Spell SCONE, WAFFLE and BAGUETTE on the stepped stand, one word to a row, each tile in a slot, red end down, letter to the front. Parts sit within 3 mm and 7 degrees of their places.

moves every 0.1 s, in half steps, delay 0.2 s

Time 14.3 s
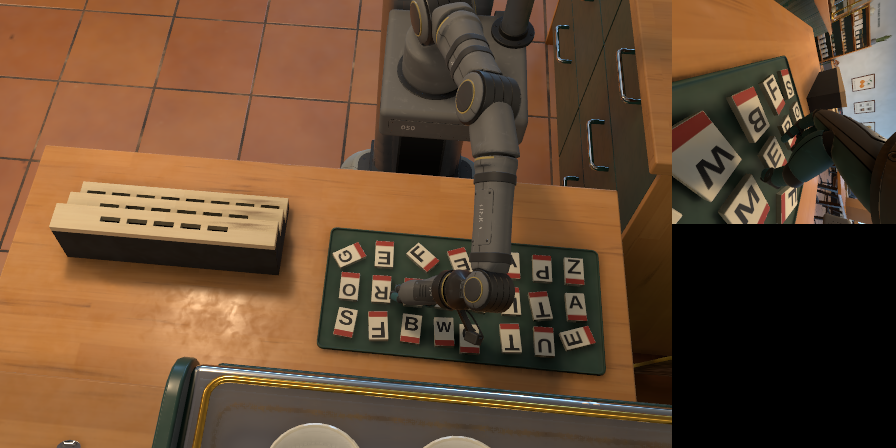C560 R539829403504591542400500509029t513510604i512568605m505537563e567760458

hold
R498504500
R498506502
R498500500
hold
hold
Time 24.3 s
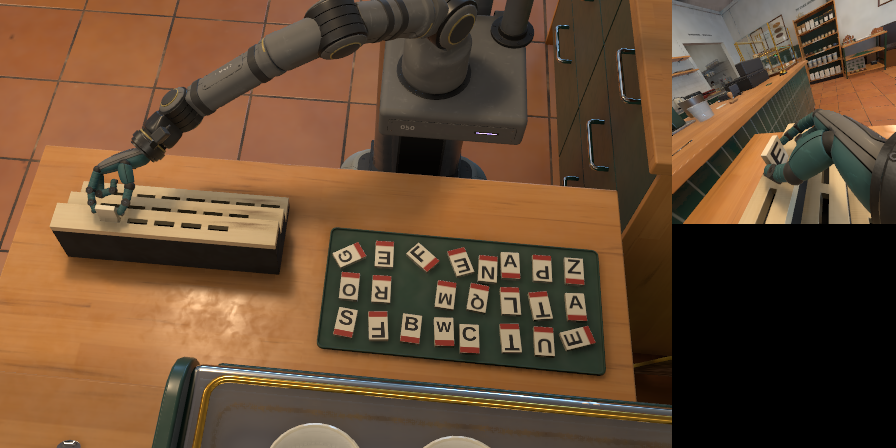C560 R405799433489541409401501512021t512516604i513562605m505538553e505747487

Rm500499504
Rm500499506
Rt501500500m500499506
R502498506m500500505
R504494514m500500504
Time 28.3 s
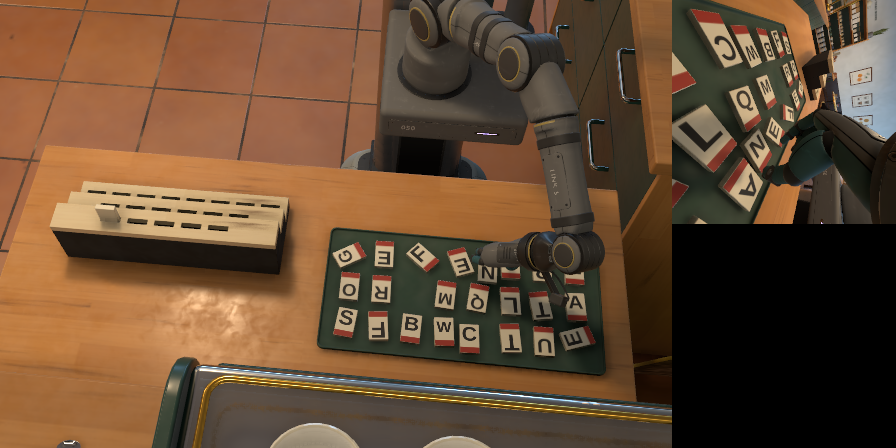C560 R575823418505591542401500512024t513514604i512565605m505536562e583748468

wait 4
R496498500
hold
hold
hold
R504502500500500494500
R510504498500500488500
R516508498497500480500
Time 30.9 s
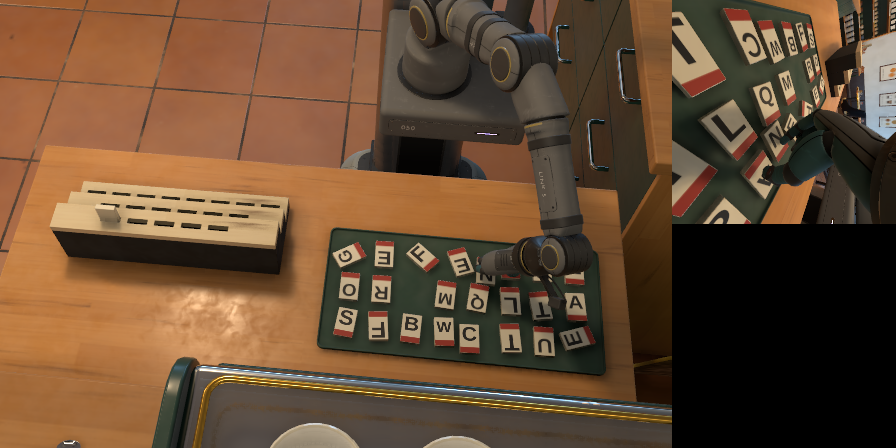C560 R578827416520589540402517511024t513514604i513564605m505536562e580747467

R484482504502500512500
R476482507503502520500i499500500
R472486507505502524500
R476490505503502522500
R484494502502502514500
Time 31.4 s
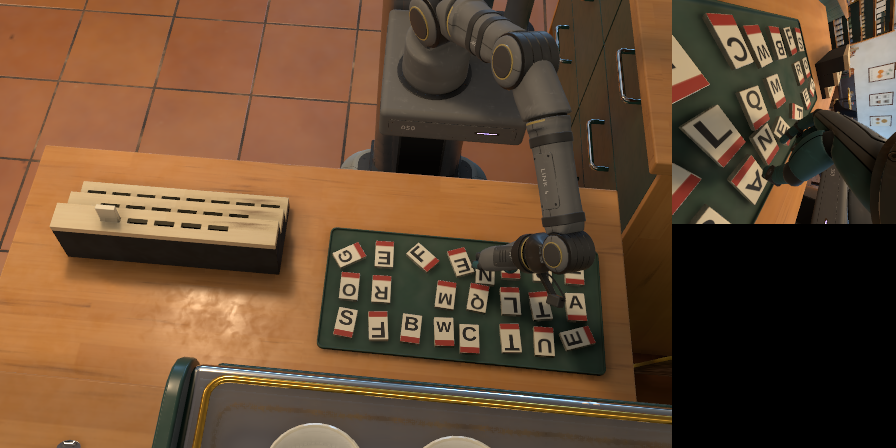C560 R576824417515590541401511512024t513514604i513565606m505536562e580746467

R490496502
R494498502500500504500
R496498502500500502500
hold
R498500500
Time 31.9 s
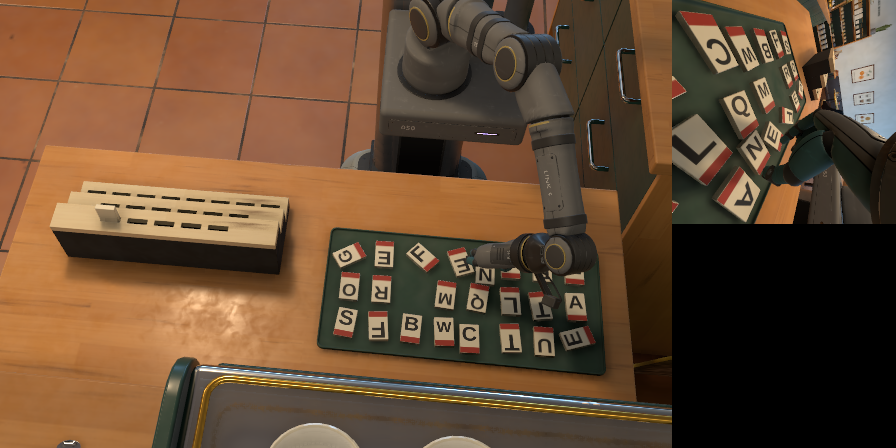C560 R572823417506591542401500513024t513514604i512565606m505536562e582748467

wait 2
R498504492t500498500i500501499
R498512486
R497520478500498500500
R497526476i500501500
R497528480
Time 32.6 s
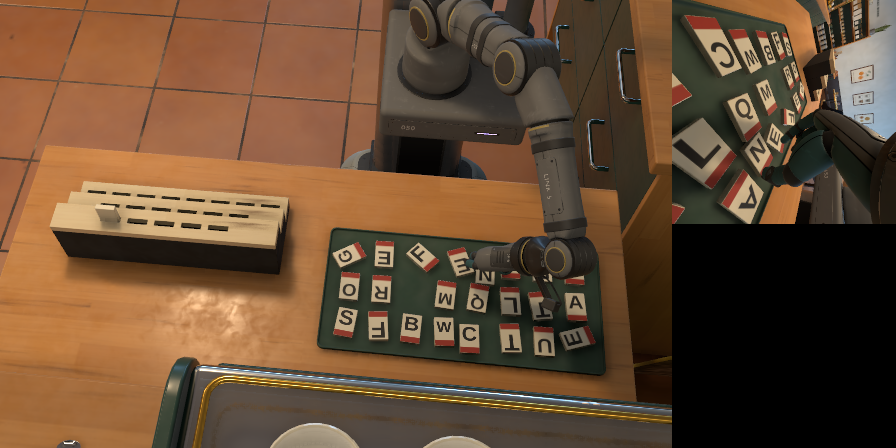C560 R572824416506591542401500513026t512512604i512566605m505536562e581749467

R498526486
R498522492
R498514496
R498508498
hold
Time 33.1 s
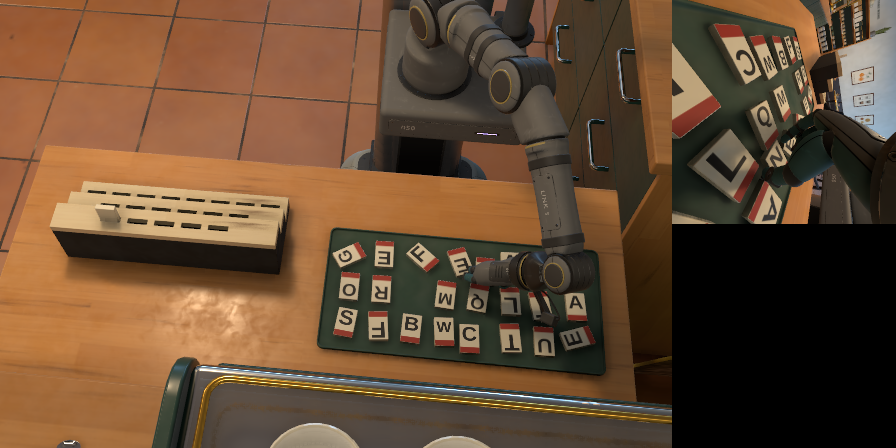C560 R572830412505591542401500512027t512512604i512567605m505536562e581757463

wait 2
Rt500505500i500495500
hold
Rt501505500
Rt501504500i501495500
Rt501504500
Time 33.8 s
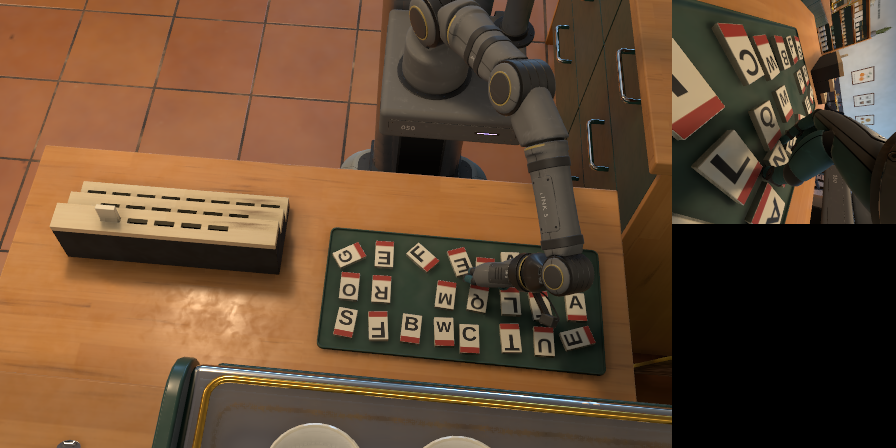C560 R572830412505591542401500512023t512515604i512564605m505536562e581758463

Rt501504500i500496500
R498502500t501506499i501494499
Rt502520494i503480494m500500498
Rt504532488i505469487m500500497
Rt504532487i505468486
Rt504532487i505467486m500500497
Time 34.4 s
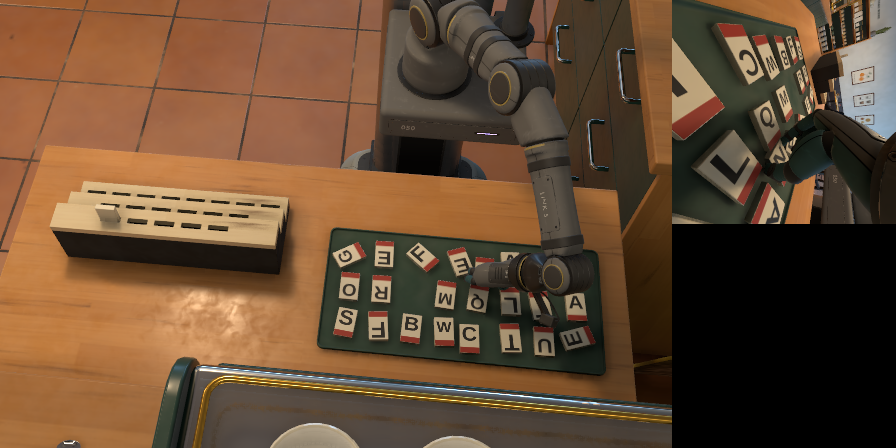C560 R572830412505591542401500512018t512518604i513561605m505536562e581758463

Rt504530488i505469487
R498496502t503528490i504471489m500500497
R498490502t503524492i504475491
R492476500500504500500t502519495i501479494m500500497
R480456501500508500500t504514497i497484496
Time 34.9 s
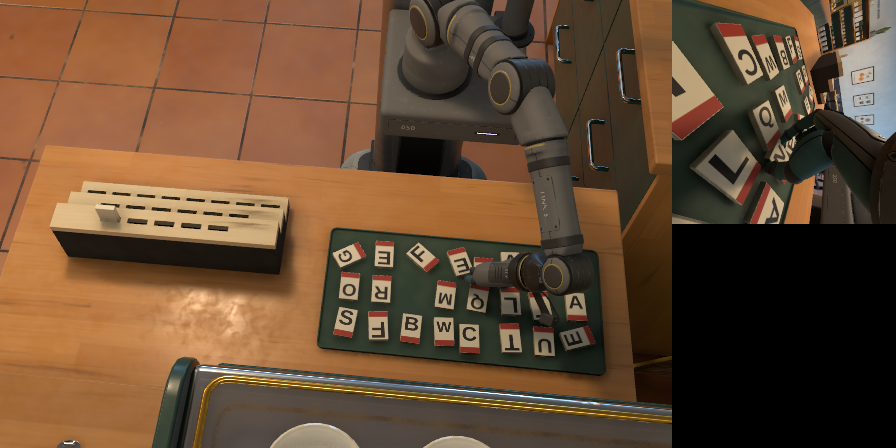C560 R572830412505591542401500512015t512520604i517560605m505536557e581757463

R456438505500514500500t504511498i497488497m500500498
R428428510500520500500t504507499i499493499m500501498
R402428513500524500500t502507499i500494499
R380430515500524500500i501493499
R366436517496522502500t500509498i501492498
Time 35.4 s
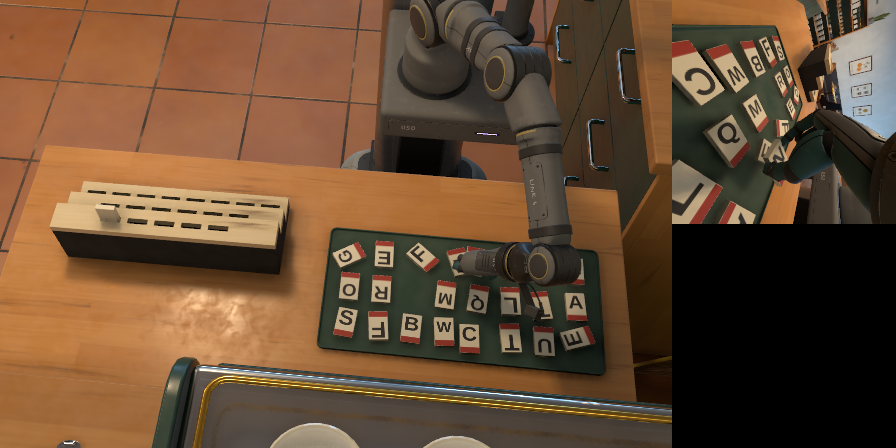C560 R564819413509591541402500522018t514518605i513560605m505537553e578751464

R358442520490518504500t499509498i501491498
R355448522482514508500t499510498
R353450522476510511500t500511498i501490498
R353454524472508515500t500513497i501488497
R353456524468506517500t501516496i502485496
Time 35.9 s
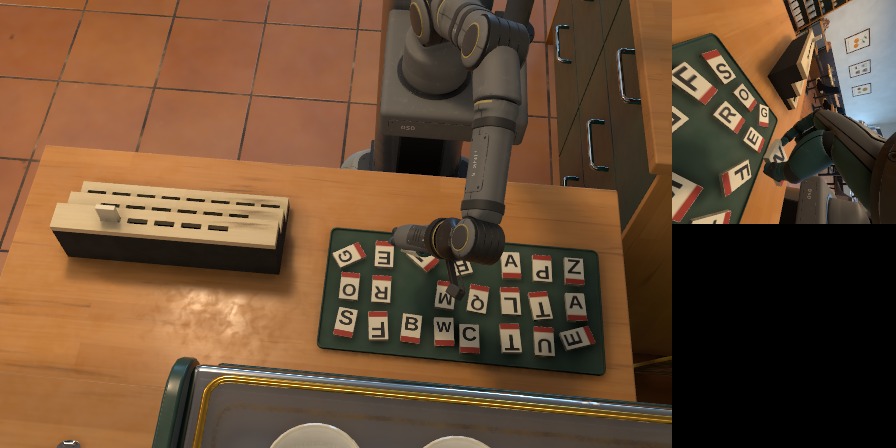C560 R534806417512594533407500536018t513518605i513560605m505537553e567738467

R353458524466502519500t501518495i502483495
R353460524462500519500t502520494i503481494
R353464524461498521500t502522493i503478493
R353466524459496523500t502524492i504476492
R355468524457494523500i503476492
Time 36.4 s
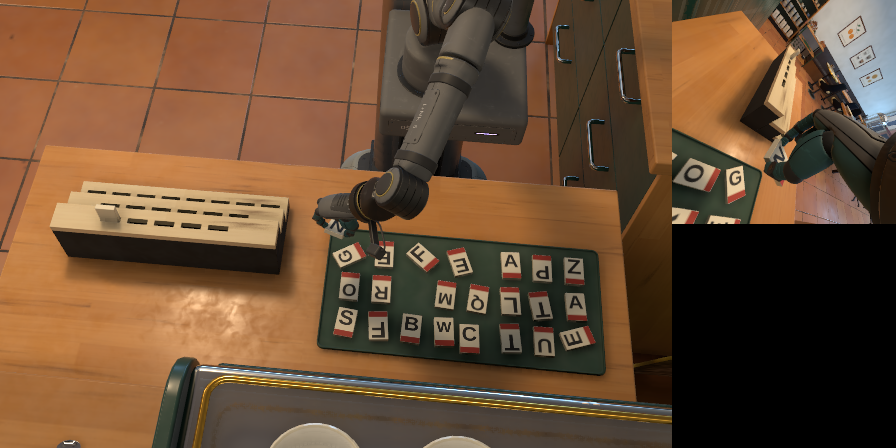C560 R501797421501600508408498539017t513519604i513560605m505537553e560727476

R355470524455492525500
R355472524453490525500t502523493
R355474524451488525500t502522493i504478493
R357478524447486525500t501520494i503479494
R359482524445484525500t501519495i503481495
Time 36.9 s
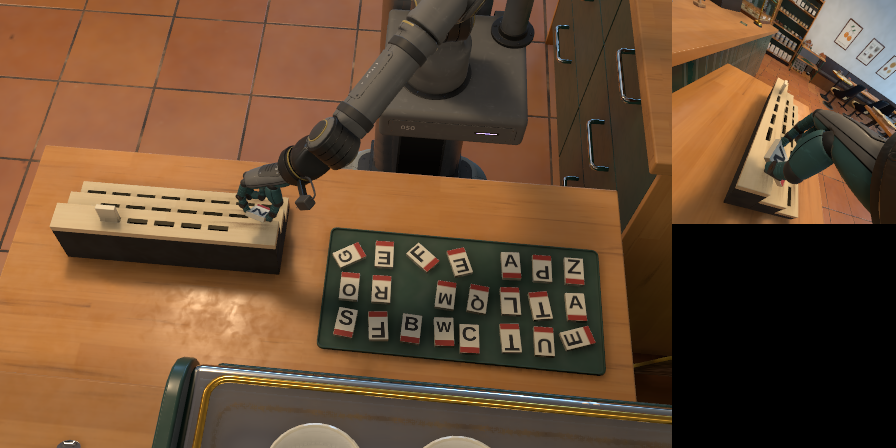C560 R469790425484595474407494536017t513519604i512560605m505537553e553721483

R363488522443482523500t501518495
R365492522443478523500t501517495i503482495
R371498521443476521500t501516496i502483495e392526513
R377504521441474522500
R396516517444472517500t501517496i503482495
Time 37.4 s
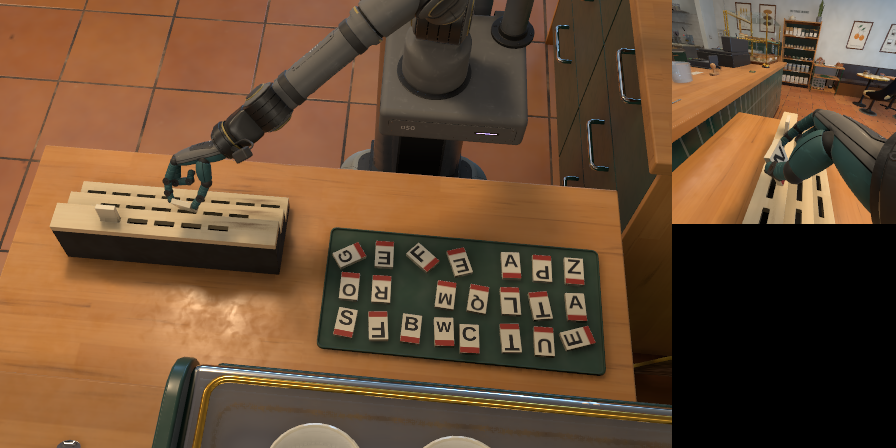C560 R438786429476573436404491526017t513519604i513560605m505537553e540721485

R418526512454474511500t501519495i503481495
R444532507466478507500
R468532505480486503500t502520494i502480494
R486526502t502517496i501483495
Rt501510498i500490498
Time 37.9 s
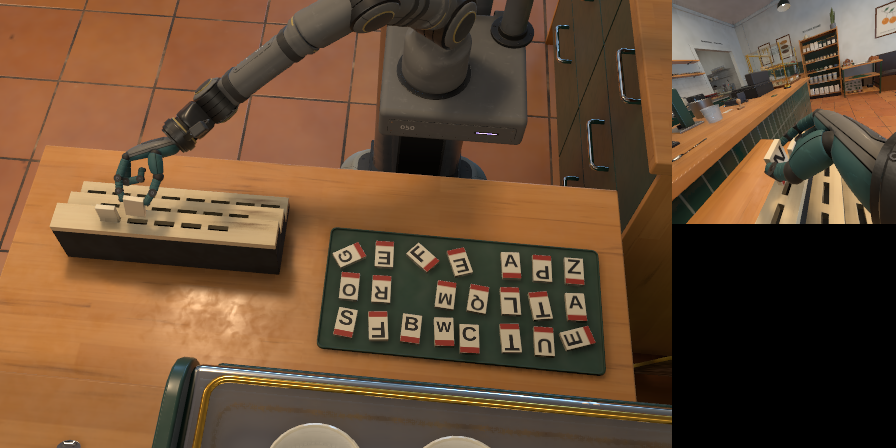C560 R419790431484545412401488512017t512519604i514559605m505537553e518732487

Rt501508498i500492498
hold
hold
Rt501510498i501490498
Rt502512498i502489498
Rt502513497i502488497
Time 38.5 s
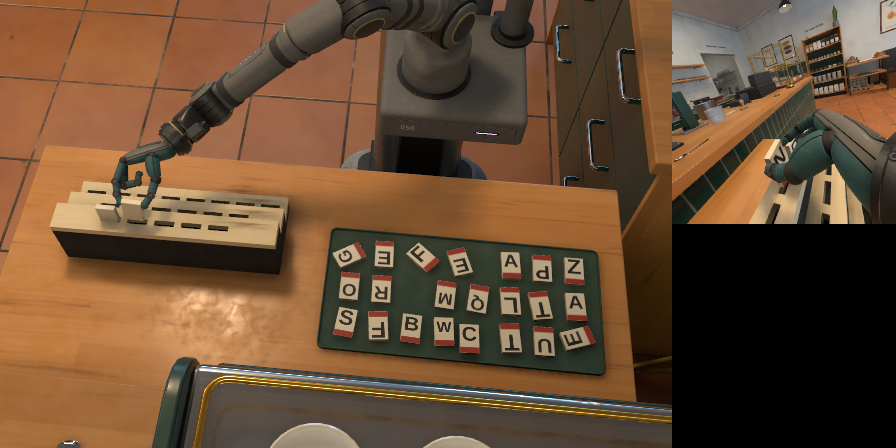C560 R418792432485542411401488511018t512518604i512560605m505537553e514735487

hold
Rt501512498
hold
hold
hold
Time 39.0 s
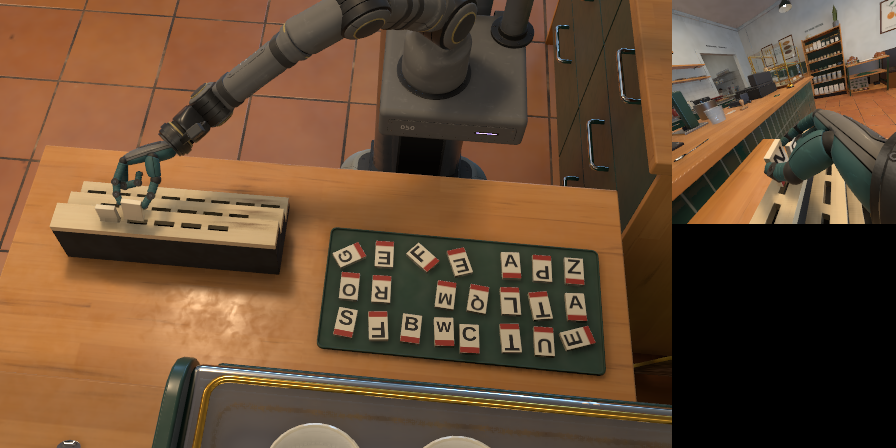C560 R418792432485542411401488511018t513518604i513560605m505537553e514735487

hold
R502500498
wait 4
R502500500500500502500
R502502500500500504500
R502504500
R502506500502500502500
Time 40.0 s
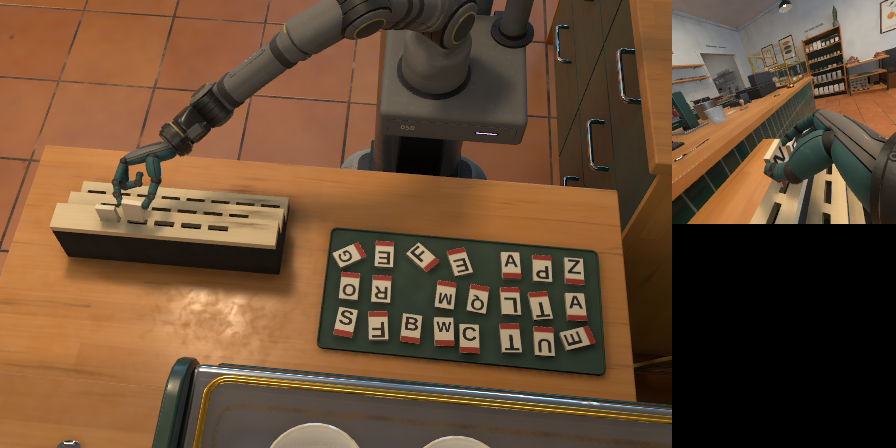C560 R418792431485542411401487511018t512518604i513559605m505537553e514735487

R502508500
R502508498
R504508498
R504508498
R504508500500500498500
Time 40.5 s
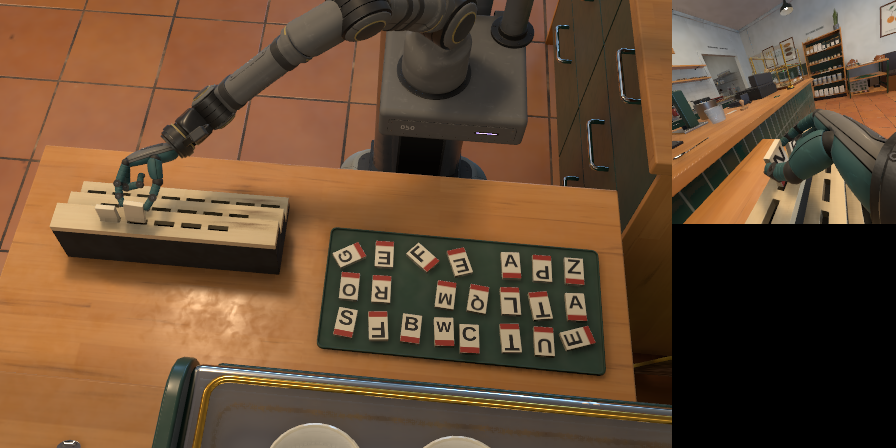C560 R419794431484543411402486511018t512518604i513559605m505537553e514735486

R500508500500500496500
R496510500498500490500
R494510500498500486500
R492510500498500484500
R494508500500500488500
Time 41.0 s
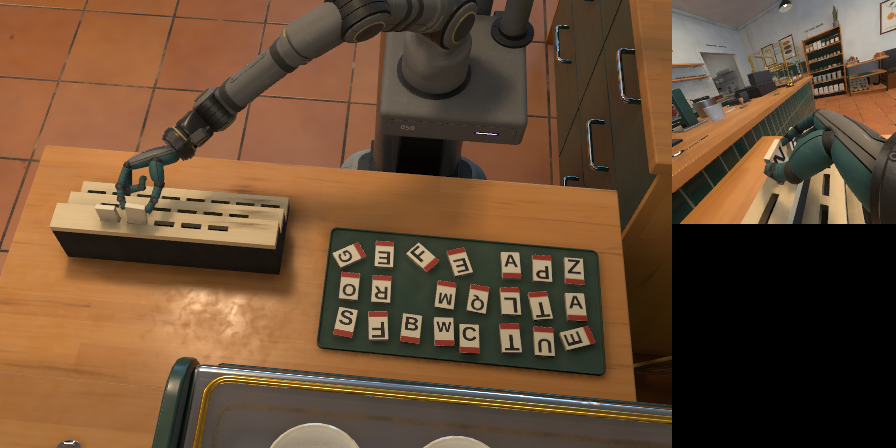C560 R419796431485543411401488510018t512518604i513559605m505537553e514736486

R496508500500500490500
R498506500
hold
hold
hold
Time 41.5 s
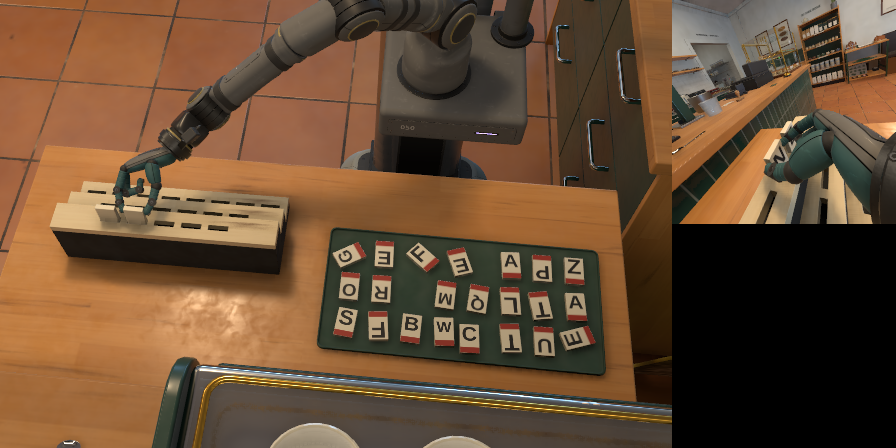C560 R418798431489543410401497511018t512518604i513559605m505537553e512737488

Rt501507499i501493499
Rt500501500i500499500
Rt500499500i500501500
Rt500499500i500501500
Rt500498500i500502500
Rt500497500i500502500
Ri500502500
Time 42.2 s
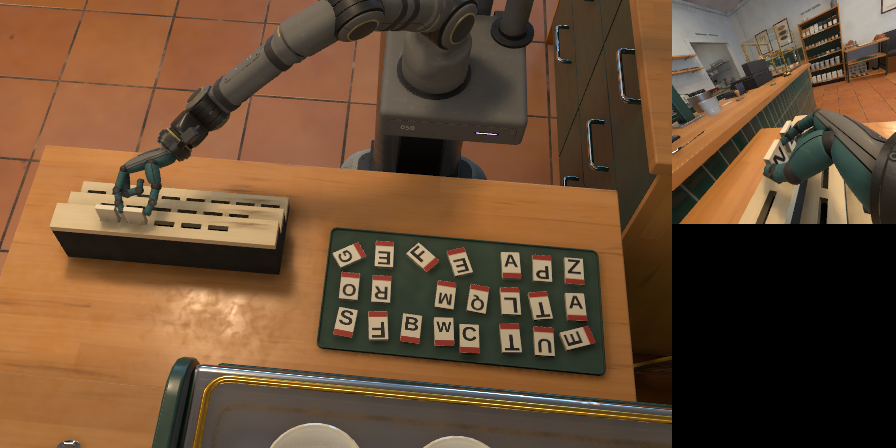C560 R418798431489543410401498511020t512516605i513561605m505537553e512737488

Rm500500501
Ri500501500m500499505
Rt501500500i500501500m500498506
Rm500499506
hold
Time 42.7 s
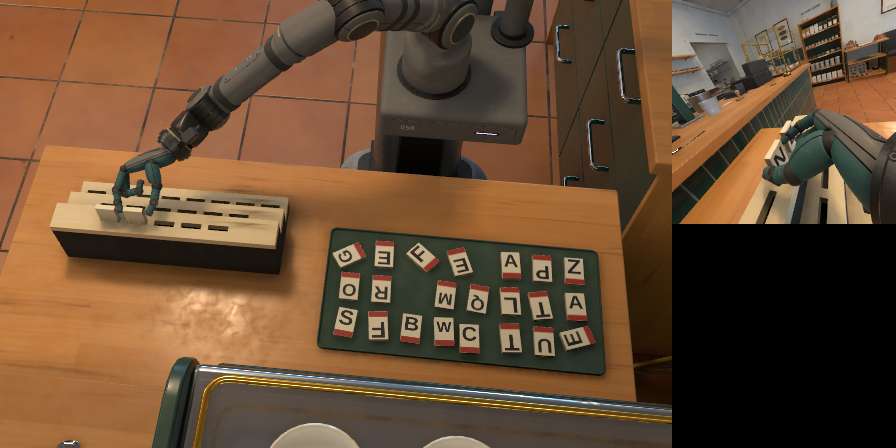C560 R418798431489543410401498511024t512514605i513564605m505537554e512737488

R500498502
R502496508
R506490518502504500500
R513476530506510498500m500500501
R527464529514516496500
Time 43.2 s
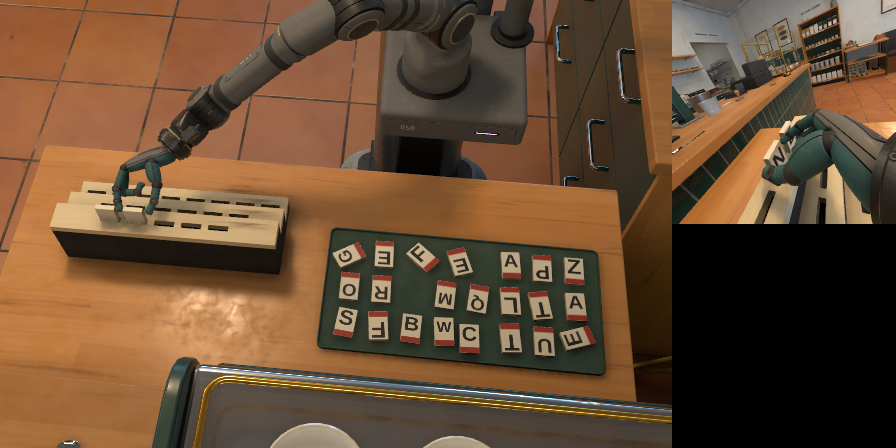C560 R418798432489543410401498511024t513514605i513564605m505536560e512737488

R545452519526524493500m500501502
R564450502538528491500
R582452484548528487500
R595460472552526485500
R607470461554522481500
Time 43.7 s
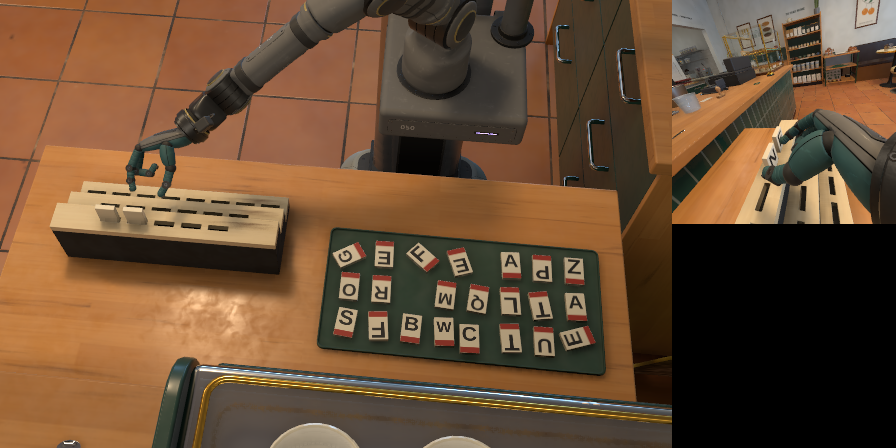C560 R426789437478558421403498525024t513514605i513564605m505537562e523726490

R615480455555518479500
R621486451555514477500
R627496449557510477500e530498487
R633504445557506475500
R633514445557502475500
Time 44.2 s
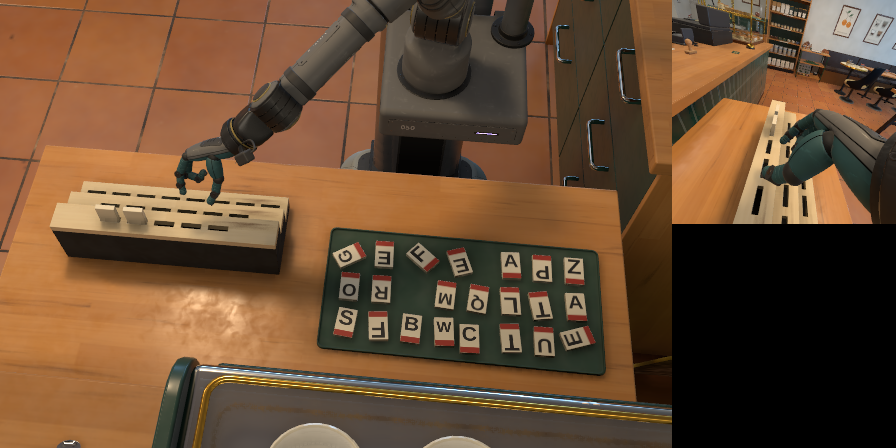C560 R447785430478584450408499538024t513514605i513564605m505537562e540718490

R633524445555496475500
R633534447555492475500
R631544449555488477500
R627554453555482479500
R621566455554478481500
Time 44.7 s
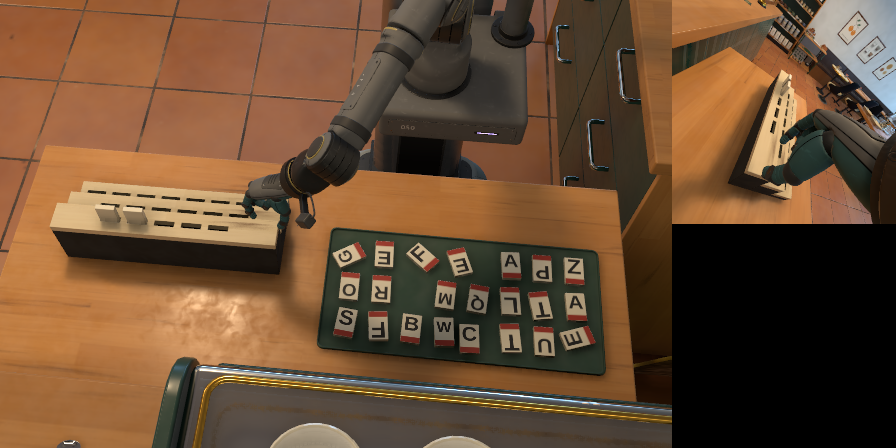C560 R479790419497600494407499538024t513514605i513564605m505537562e544722482

R611580459552474483500
R597598465546472487500
R579606474538474489500
R556604485526478493500
R532588491514486496500
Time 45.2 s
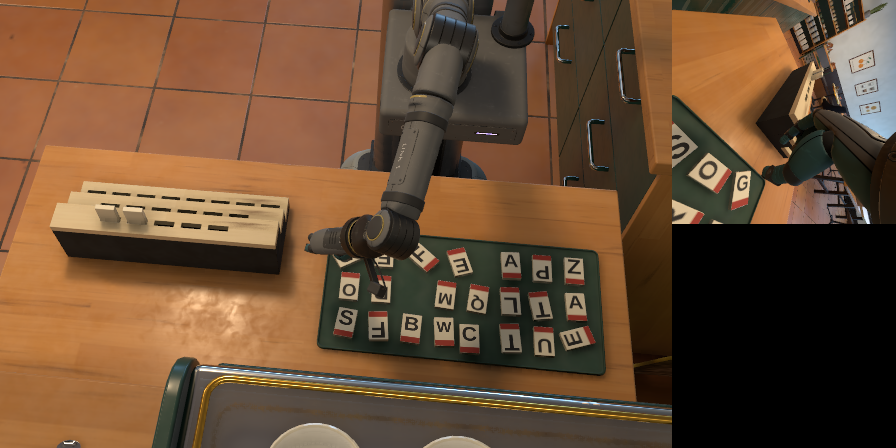C560 R504807411506594533402499520024t513514605i513564605m505537562e548737467

R514564496506492498500
R504540500
hold
hold
hold
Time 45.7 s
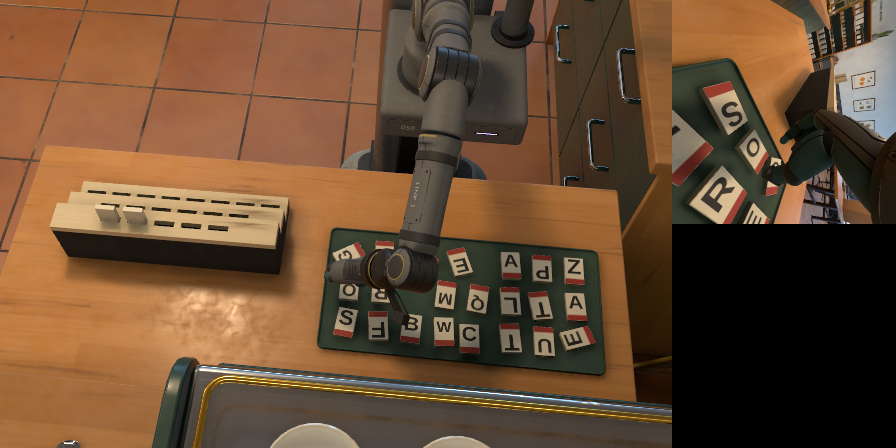C560 R510822410505590543401500512024t513514605i513564605m505537562e550749461

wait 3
R500500500
hold
hold
R500504494t500498500i500503500
R500512488
R500520484i500502500
R500526482498498500500
R500526486
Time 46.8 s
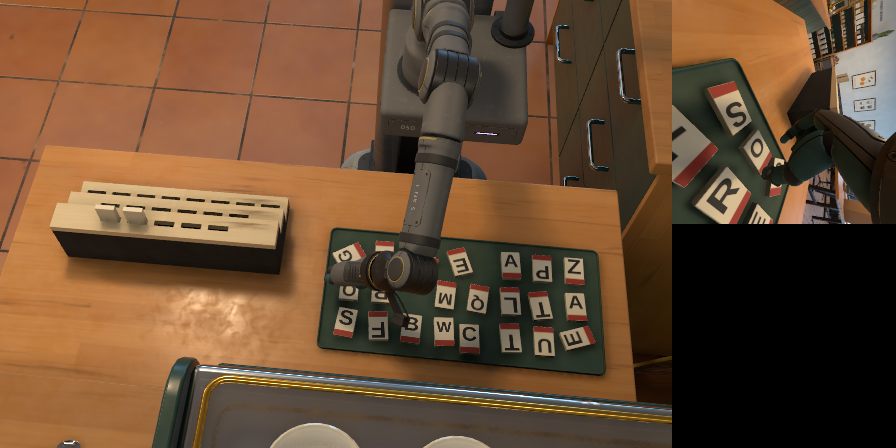C560 R510823409505590542401500512026t513513605i513566605m505537562e550750460

R498526490
R498522494500500500500
R498516496
hold
R500502500
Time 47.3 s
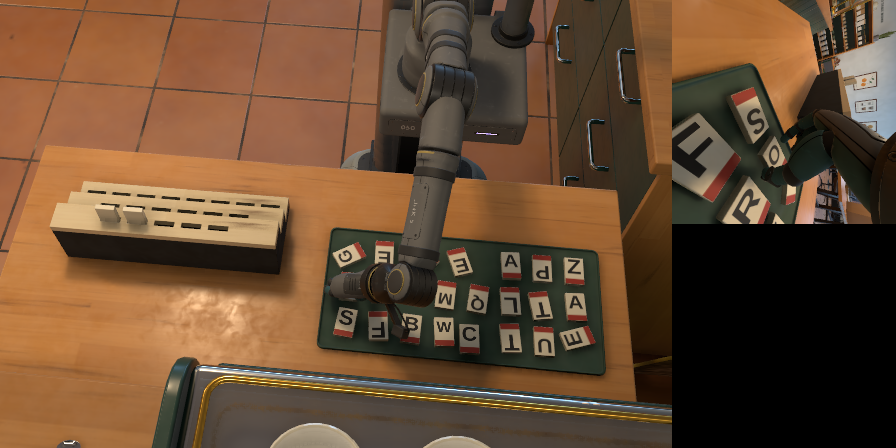C560 R510829406505591542401500511027t513512605i513567605m505537562e549757458

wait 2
Rt500505500i500495500
hold
Rt500505500i500495500
Rt501505500i501495500
Rt501505500i501495500
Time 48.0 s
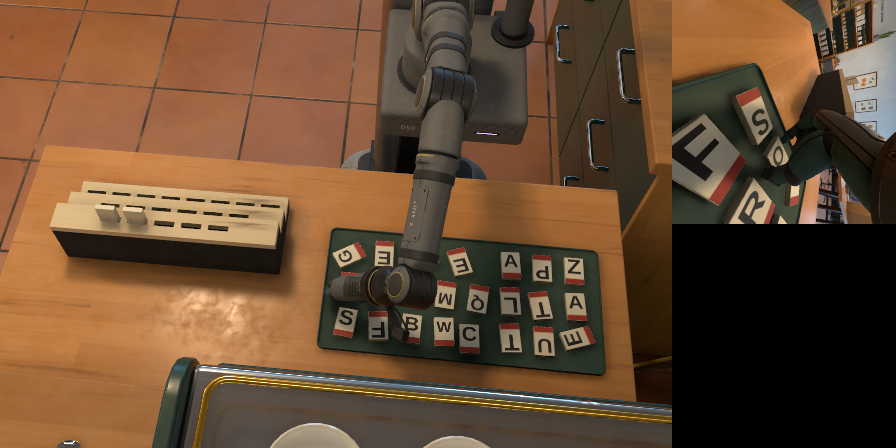C560 R510830406505591542401500511024t512514605i512564605m505537562e549758458

Ri501495500
Rt501512497i501487497m500500499
Rt503525492i504474492m500500497
Rt504531488i505469487
R500502500t503528490i504471489m500500497
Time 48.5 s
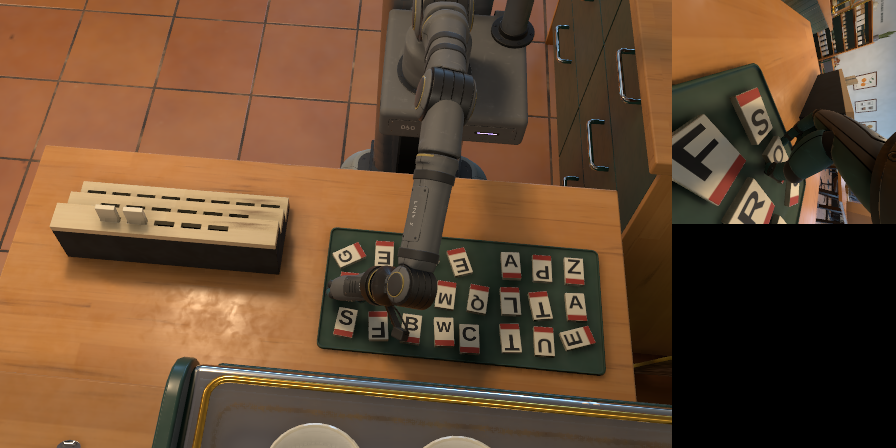C560 R510830406505591542401500511017t512519604i513560605m505537562e549758458

R500498500t502523492i502475491m500500497
R500490502t502523493i503476492
R498472502t502516496i503483496m500500497
R496448502t501508499i502491499
R486422504t500504499i501495499m500500498
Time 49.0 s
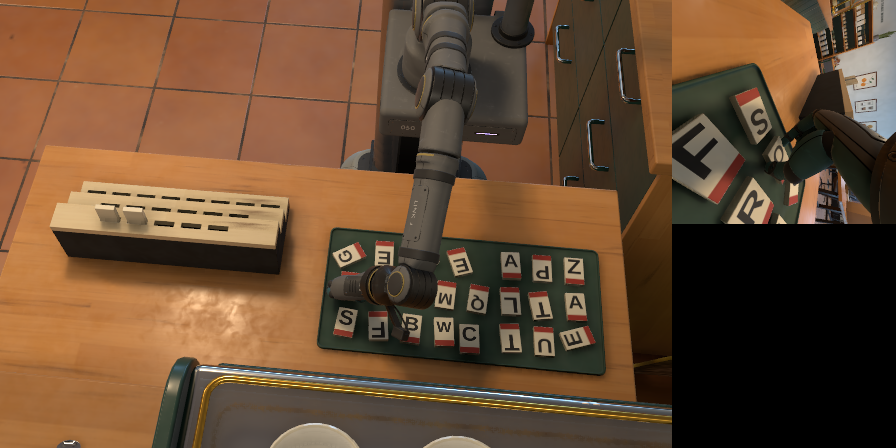C560 R510829406505591542401500511016t513519604i512560605m505537557e549757458

R472398507m500500498
R446384515t500506499i500494499m500500499
R421382524t500509498i501491498
R397392531t501513498i502488498
R379406535500498500500m500501499
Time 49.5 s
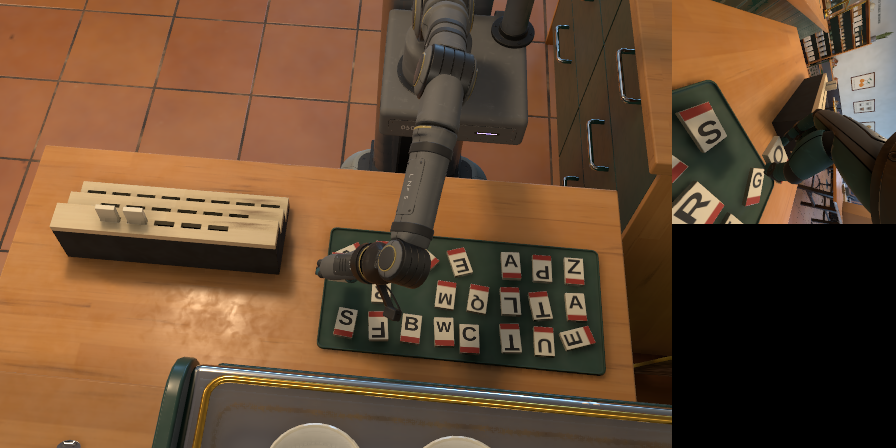C560 R504810408505591542401501511018t512518604i512561605m505537554e548748461

R367422539
R361432542496498502500i501488497
R363444544484498504500t501510498i501489498m500500499
R367452543464498507500t501509498i501490498e455446555
R377462543446496509500t501511497i501489497
